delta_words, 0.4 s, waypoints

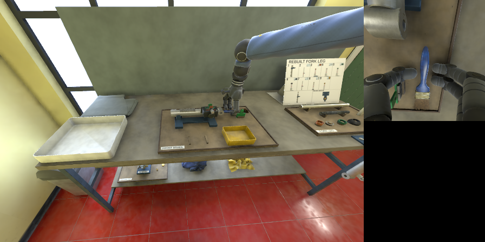R 303 467 663, 1 100 0, -8 0 100, 30, tips 0 -28 159, 15 25 160, -15 25 160. Base. Camera 485, 0 64 77, 100 0 0

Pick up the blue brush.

R down 3 open 1t500500500i500500500m500500500 B500500500
